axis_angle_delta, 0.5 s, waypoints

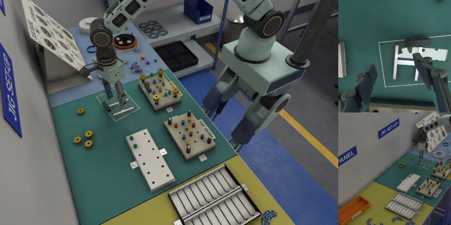R 598 -112 96, 3 2 -100, 29 -96 -1, 70. Base. Camera 724 527 756, -32 -56 -77, -87 49 0

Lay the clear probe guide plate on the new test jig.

position: 3.5 -4.7 -2.3; rotation: -0.07 0.16 -0.98 9.6
base: 0.0 0.0 0.0
